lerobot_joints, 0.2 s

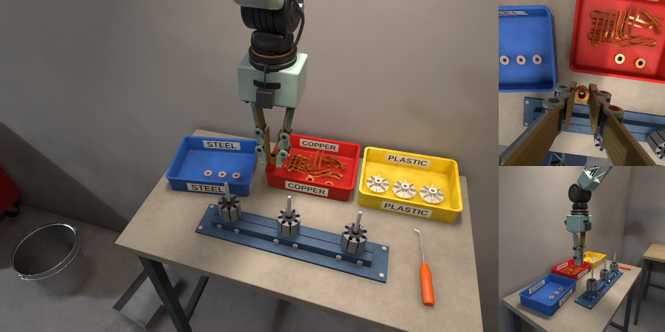R joints 24 48 88 0 45 -7, 823 -347 143, -2 1 -100, -30 -95 -1, 20. Torso joints 210. Base. Camera 212 -343 701, 72 6 -69, 3 -100 -6
{"j1.pos": 23.7, "j2.pos": 48.1, "j3.pos": 87.8, "j4.pos": 0.4, "j5.pos": 45.4, "j6.pos": -6.6, "grip.pos": 12, "t1.pos": 209.7, "forward.pos": 0.0, "left.pos": 0.0, "turn_left.pos": 0.0}

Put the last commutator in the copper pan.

{"j1.pos": 24.6, "j2.pos": 52.1, "j3.pos": 83.4, "j4.pos": 0.0, "j5.pos": 44.3, "j6.pos": -7.2, "grip.pos": 0, "t1.pos": 209.7, "forward.pos": 0.1, "left.pos": 0.0, "turn_left.pos": 0.0}
